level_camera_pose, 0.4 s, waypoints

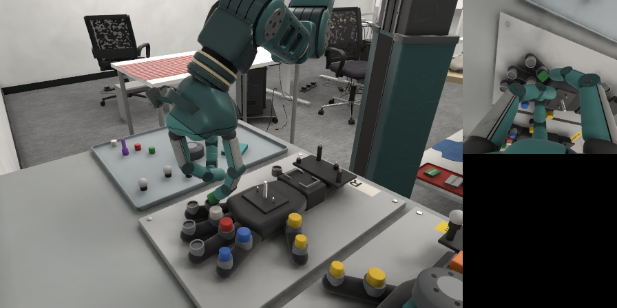R -41 256 387, 0 100 1, 90 0 43, 27, tips 0 19 133, 23 13 151, -18 10 153. Base. Camera 332, -1 47 88, 100 3 0
R490564347500600501590500543027t500500500i500500500m500500500 B500500500

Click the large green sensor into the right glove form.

R490563347500600501590500543023i499500502m505497500
